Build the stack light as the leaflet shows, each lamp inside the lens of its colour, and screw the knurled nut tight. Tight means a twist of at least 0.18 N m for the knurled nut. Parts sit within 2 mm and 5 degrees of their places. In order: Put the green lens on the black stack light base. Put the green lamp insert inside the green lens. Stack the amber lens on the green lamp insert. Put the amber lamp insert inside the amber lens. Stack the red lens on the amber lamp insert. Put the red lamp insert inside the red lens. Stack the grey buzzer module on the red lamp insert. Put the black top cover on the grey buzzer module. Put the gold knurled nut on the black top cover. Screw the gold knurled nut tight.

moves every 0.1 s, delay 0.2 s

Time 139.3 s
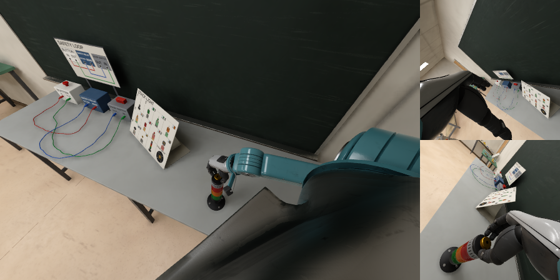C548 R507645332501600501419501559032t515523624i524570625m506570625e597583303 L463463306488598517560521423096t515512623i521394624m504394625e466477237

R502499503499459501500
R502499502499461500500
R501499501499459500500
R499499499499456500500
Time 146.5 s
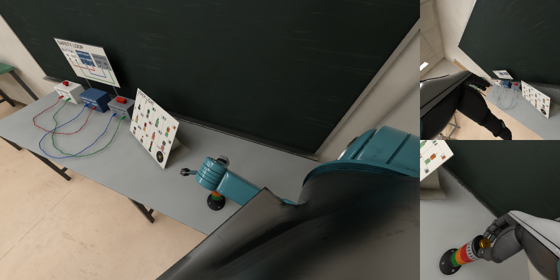C548 R508645332500600501532499595024t516525625i524563625m506564625e563612278 L463463306488598517560521423096t515512623i521394624m504394625e467477237

R498500499499443500500e558454542
R498500498499443500500t500501500i499502500
R498500497499444501500
R499500497498445501500
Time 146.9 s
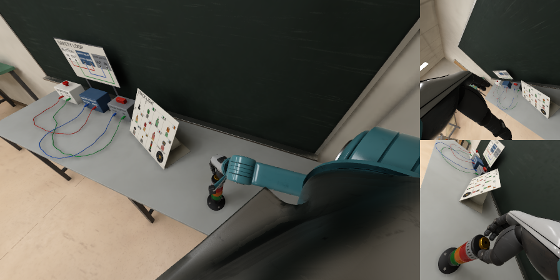C548 R508646332501600501445500584033t515521624i524569625m506570625e592593295 L463463306488598517560521423096t515512623i521394624m504394625e466477237

R500500498498451500500i500501500
R501500500499457500500
R501500500499460501500
R501499501499462501500
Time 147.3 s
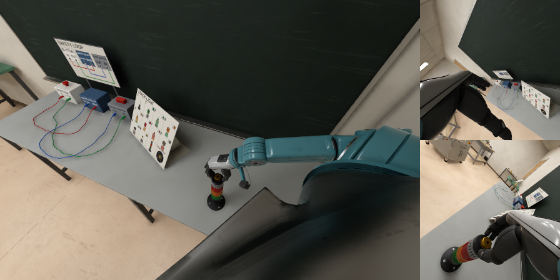C548 R508646332501600501404501527032t515523624i524570625m506570625e597572314 L463463306488598517560521423096t515512623i521394624m504394625e467477237

R501499501499463500500
R500500500499461500500
R499500499499455500500
R499499500499449500500
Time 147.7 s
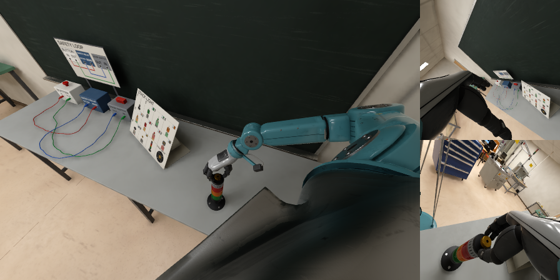C548 R508646332501600501404501472032t515523624i524570625m506570625e592569322 L463463306488598517560521423096t515512623i521394624m504394625e467477237

R500499500499445500500
R500500500499445500500
R500500500500445499500
R500500500501445499500e456506515
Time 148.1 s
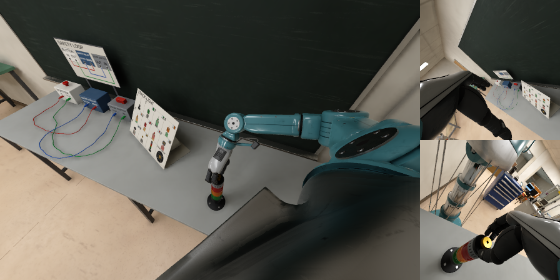C548 R508645332499600500443500418032t515523624i524570625m506570625e582575325 L463463306488598517560521423096t515512623i521394624m504394625e467477237

R500500500501445499500
R500500501501445499500
R501500501501445499500e465498509
R500500501501445499500e468487513
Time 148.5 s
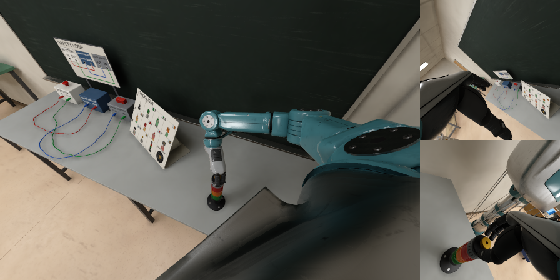C548 R508645332499600500529500404032t515523624i524570625m506570625e560579332 L463463306488598517560521423096t515512623i521394624m504394625e467477237

R500500501501445499500e470477517
R500500501501449499500e474475515
R501500500501460499500e480479511
R501500500500472499500e486484507
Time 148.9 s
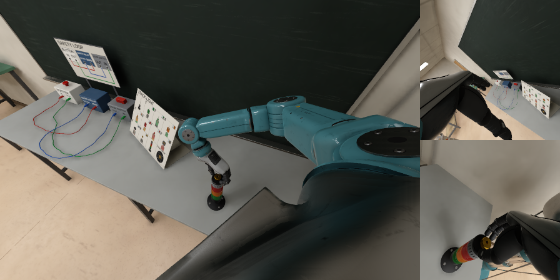C548 R508645332500600500589500454032t515523624i524570625m506570625e548571338 L463463306488598517560521423096t515512623i521394624m504394625e467477237

R500501500500486500500
R500500500500496500500
hold
hold
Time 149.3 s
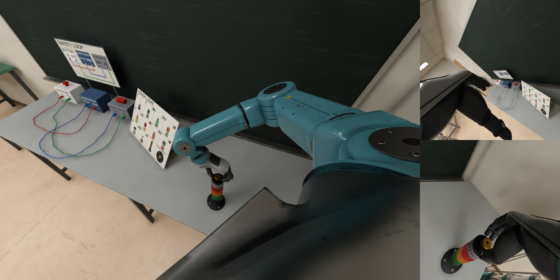C548 R508645332500600500598500478032t515523624i524570625m506570625e545567340 L463463306488598517560521423096t515512623i521394624m504394625e467477237

Rt500504500i500497500m500496500
R500501500500501500500t500505500i500496500m500495500
Ri500496500
R500500500500501500500t500504500i500496500m500495500
R500500500500502500500t500499500i500496500m500495500
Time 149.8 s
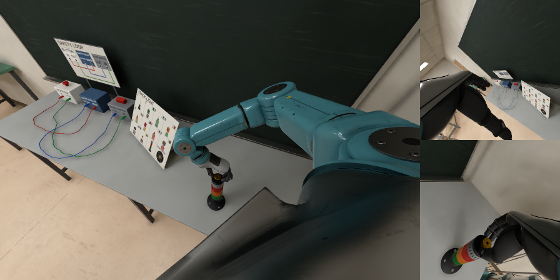C548 R508646332500600500597500478024t516527624i524567625m506566625e545568340 L463463306488598517560521423096t515512623i521394624m504394625e467477237

Ri500496500m500495500
R500500500500501500500i500496500m501500500
R500500500500503500500i500496500
R500500500500510500500i500495500
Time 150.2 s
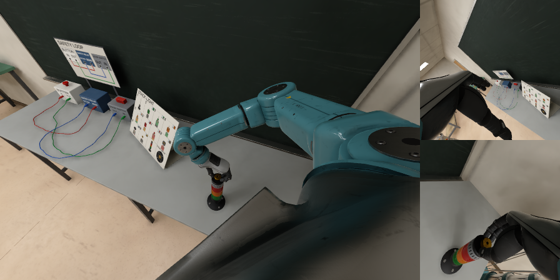C548 R508646332500600500597500476022t515526624i524563625m506563626e545568340 L463463306488598517560521423096t515512623i521394624m504394625e467477237

R501500500500519500500t500505499i500499499m500496499
R500500500500534501500t500510498i499497499m499494498
R500500500500547501500t500509499i499499499
R500500500500552500500t501508498i499497499e523500499
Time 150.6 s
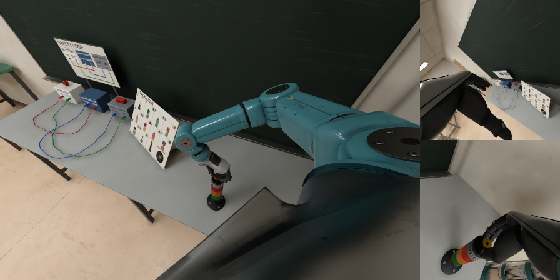C548 R508645332500600501590500456021t515526624i524561625m507563625e546568339 L463463306488598517560521423096t515512623i521394624m504394625e467477237

R500500499500553500500t501509498i499496499m500494498
R499500500500553501500t501510497
R499500500500554501500t501509498
R499500500500554501500t501508498e539493492
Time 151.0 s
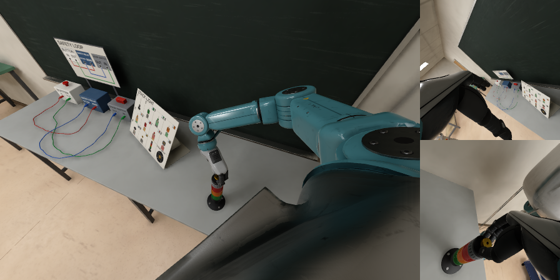C548 R508646332500600501534501406019t515528624i524561625m506563625e555569339 L463463306488598517560521423096t515512623i521394624m504394625e467477237

R499500500500553500500t501509498i499495498
R499500501500553500500t500508498
R499500501500553501500t500510497
R500500501500551501500t500511497i499494498m499493497
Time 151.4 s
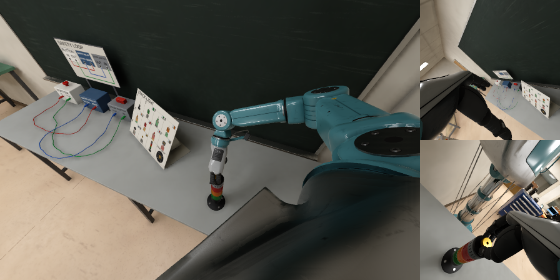C548 R508646332501600501457501410019t516528624i524561625m507563626e572566335 L463463306488598517560521423096t515512623i521394624m504394625e466477237

R500501502501549501500t500512497
R500501502501542501500t500511497
R500500502501534501500
R500500502500530500500
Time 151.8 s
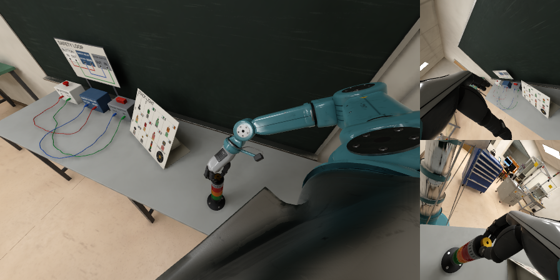C548 R507646332501600500405501469018t516529624i524562625m506562625e588560329 L463463306488598517560521423096t515512623i521394624m504394625e467477237

R500500501500529500500
R500500501501529500500e512510487
R500500501501530500500
R500500502501532500500t499508498i499495499m500495498
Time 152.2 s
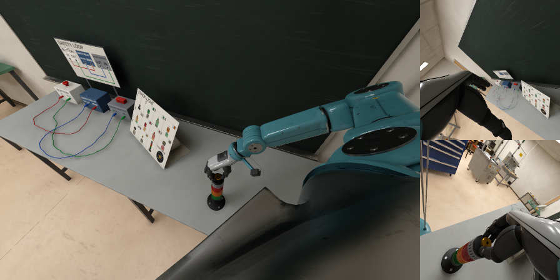C548 R507646332501600500400501507018t516529624i524562625m506562625e592559326 L463463306488598517560521423096t515512623i521394624m504394625e467477237

R500501502500539500500t499507498i499496499
R500500502501547501500
R501500502501553501500t499509498e491543479
R501500502501554500500t499511497i499495498m500494498
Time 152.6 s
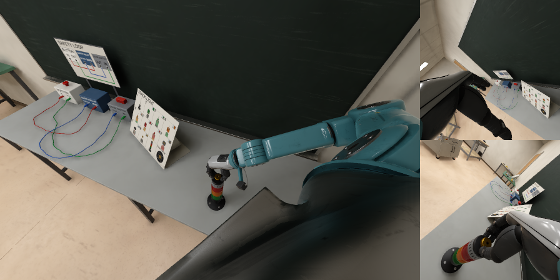C548 R507646332500600500422501563019t516528624i524561625m506562625e594570319 L463463306488598517560521423096t515512623i521394624m504394625e467477237

R501500502501554500500t499512497
R501500502501554499500
R502500502500554499500t500513497e456547477
R502500501500553499500
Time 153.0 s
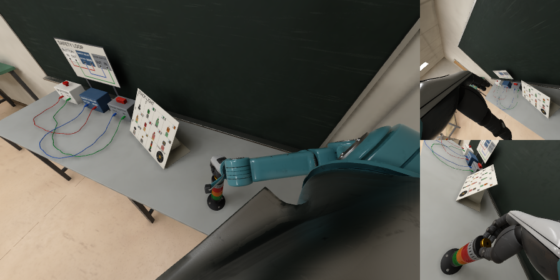C548 R507646332499600500491500600019t515527624i524561625m506561625e584592308 L463463306488598517560521423096t515512623i521394624m504394625e467477237

R502500500500542499500i499496499
R497499500501526500500e466528466
R500499501501518499500t500512497e467530445
R503500500500514499500t501509498i500498500m500496498e471522452
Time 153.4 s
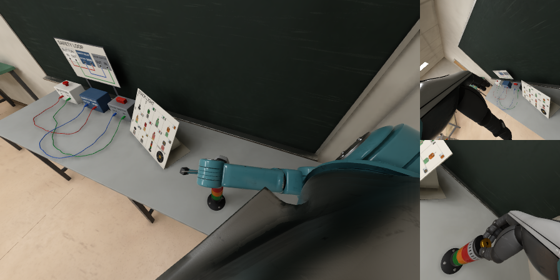C548 R508646332499600500547500588019t514527624i524560625m506561625e570603302 L463463306488598517560521423096t515512623i521394624m504394625e467477237

R502501500500508499500t502510498m500495498
R501501500
Ri499497499
hold
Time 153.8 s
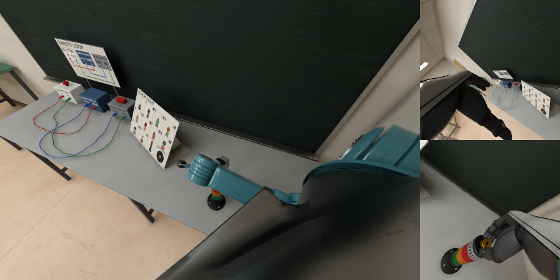C548 R508646332500600500561500579019t514527624i524561625m506562625e559612285 L463463306488598517560521423096t515512623i521394624m504394625e467477237

Rt500507498i499498499m500497499
Rt499502500i500499500m500499500e499501496
R501500500500495500500t499499500i500501500m500501500e501502492
R500500499500486500500t500499500i500502500m500502500e511499493
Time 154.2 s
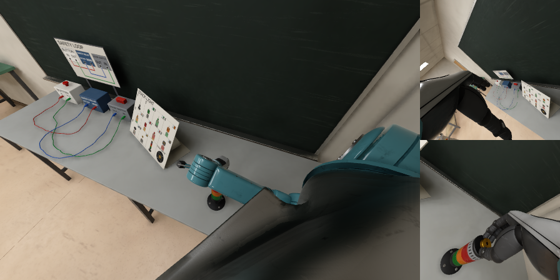C548 R508646332500600500561500579020t515526624i524561625m506561625e559612284 L463463306488598517560521423096t515512623i521394624m504394625e467477237

R500500499500474500500t500499500i500503500m500503500
R500501500500460500500t500498500i500503500m500504500
R500500500500451500500t500495500i500507500m500507500
R500500500500447500500t500496500e559464529
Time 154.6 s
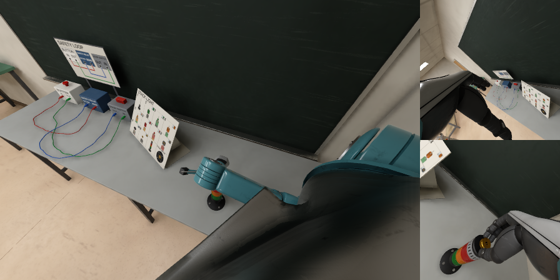C548 R508646332500600500537500593024t515525625i524563625m506564625e564611283 L463463306488598517560521423096t515512623i521394624m504394625e467477237

R499500500500445500500t500499500i500505500
R499500499499445500500t500502500
R499500499499446501500
R499500499499445501500
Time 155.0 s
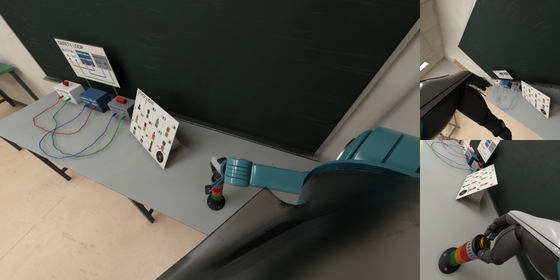C548 R508646332501600501452500588033t515522625i524570625m506570625e591592298 L463463306488598517560521423096t515512623i521394624m504394625e466477237

R500499500499448501500
R501498501499456501500
R501499502499462500500
R500500502499465500500
